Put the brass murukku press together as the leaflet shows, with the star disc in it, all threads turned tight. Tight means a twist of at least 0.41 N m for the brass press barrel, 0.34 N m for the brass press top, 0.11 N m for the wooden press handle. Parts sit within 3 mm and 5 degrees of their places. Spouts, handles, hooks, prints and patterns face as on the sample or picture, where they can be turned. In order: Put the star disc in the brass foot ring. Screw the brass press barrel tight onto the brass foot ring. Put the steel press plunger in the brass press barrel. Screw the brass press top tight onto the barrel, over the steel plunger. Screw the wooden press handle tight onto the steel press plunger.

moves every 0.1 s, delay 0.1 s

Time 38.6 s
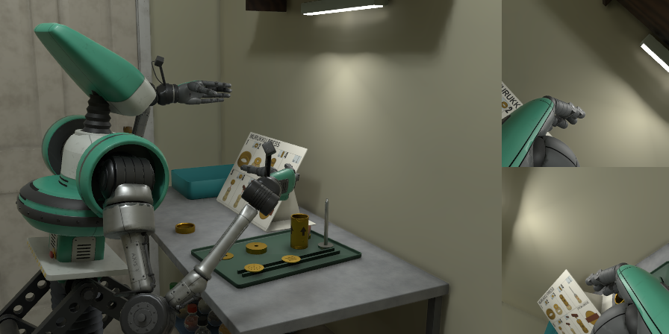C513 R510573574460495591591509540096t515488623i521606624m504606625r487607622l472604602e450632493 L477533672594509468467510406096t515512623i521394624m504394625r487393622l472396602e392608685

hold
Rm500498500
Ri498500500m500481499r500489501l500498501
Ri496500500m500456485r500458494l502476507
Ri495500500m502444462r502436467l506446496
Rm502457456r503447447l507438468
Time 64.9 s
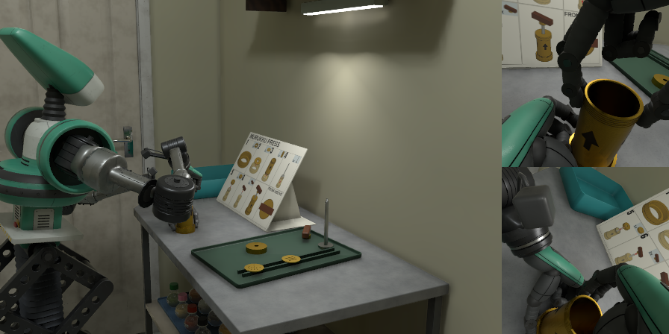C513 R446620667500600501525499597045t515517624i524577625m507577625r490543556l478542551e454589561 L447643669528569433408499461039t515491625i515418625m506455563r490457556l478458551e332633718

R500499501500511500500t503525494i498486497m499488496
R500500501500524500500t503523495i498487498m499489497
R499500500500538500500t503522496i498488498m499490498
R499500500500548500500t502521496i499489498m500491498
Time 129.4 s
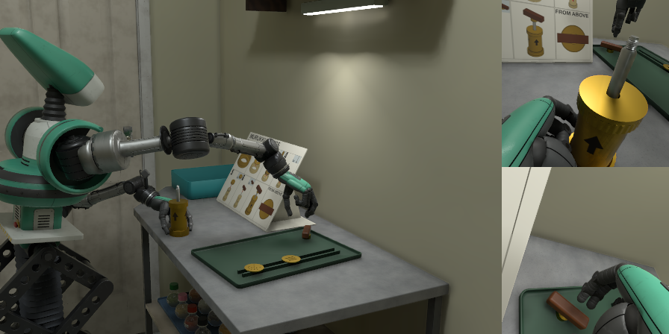C513 R539625649499600500600501493038t515520624i524573625m506573625r490540566l478539560e462558585 L442643661529568433408500461039t513490624i515417625m506455563r490457556l478458550e330635714

R508503499501495499500
hold
R500500500
hold
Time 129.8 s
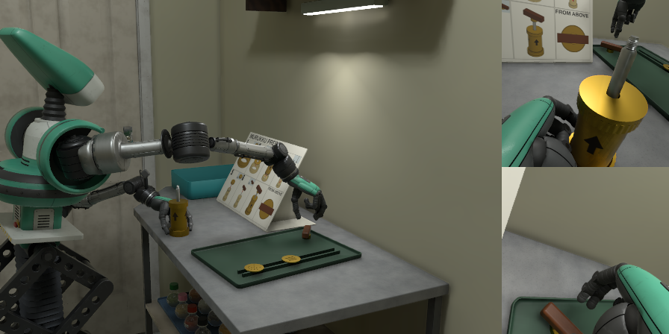C513 R544627649500600501600500502038t515520624i524573625m506573625r490540566l478539560e462560586 L442643661529568433408500461039t513490624i515417625m506455563r490457556l478458550e330635714

hold
hold
R500505500
R500512500
R500520500
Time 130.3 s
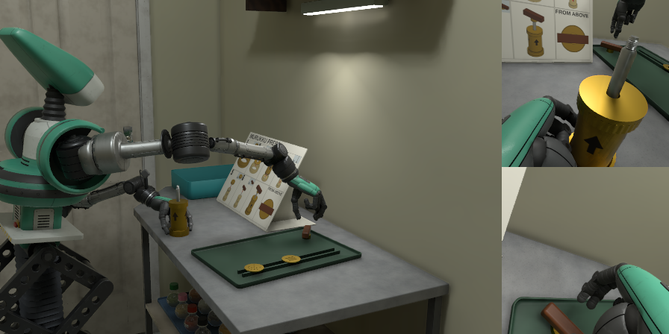C513 R544627649500600501600500502038t515520624i524573625m506573625r490540566l478539560e462560586 L442643661529568433408500461039t513490624i515417625m506455563r490457556l478458550e330635714

R500523500t500503500i500498500m500498500
R499520500t500505500i500496500m500496500
R499514500i500496500m500496500
R500507500t500504500i500496500m500496500
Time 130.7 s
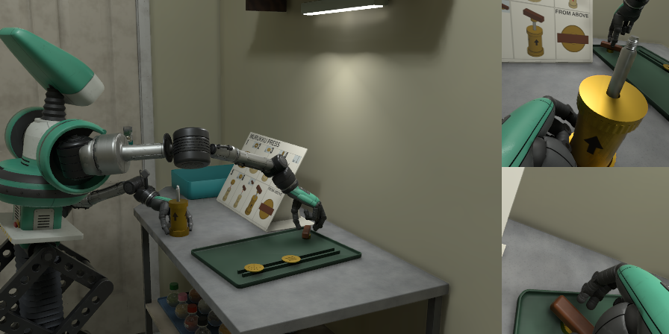C513 R544636649500600501600500502034t515522624i524572625m506572625r490540566l478539560e463564587 L442643661529568433408500461039t513490624i515417625m506455563r490457556l478458550e330635714

Rt500504500i500496500m500496500
Ri500496500m500496500
Rt500504500i500496500m500496500
Rt500504500i500496500m500496500
